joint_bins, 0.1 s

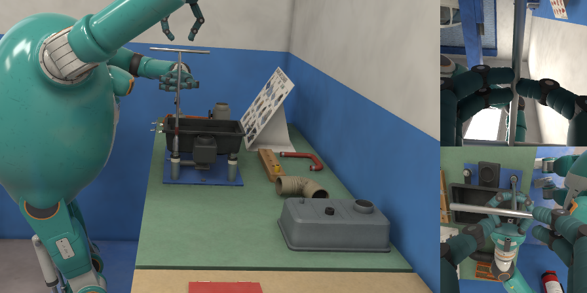R joints 126 60 -69 107 -50 103 86, 314 -99 444, 0 0 -100, -100 8 0, 40, tips 0 -29 145, 12 28 147, -12 28 147. L joints 62 46 -58 115 -29 31 11, 311 -101 299, -28 -96 1, 96 -28 0, 1, tips 0 11 129, 12 -7 130, -12 -7 130. Torso joints 486. Base. Camera -34 -1387 572, 34 89 -32, 94 -33 7

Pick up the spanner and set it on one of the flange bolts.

128 128 128 128 128 128 128 81 128 128 128 128 128 128 128 128 128 128 128 128 128 128 128 128 0 128 128 128 128 128 128 128 128 128 128 128 128 128
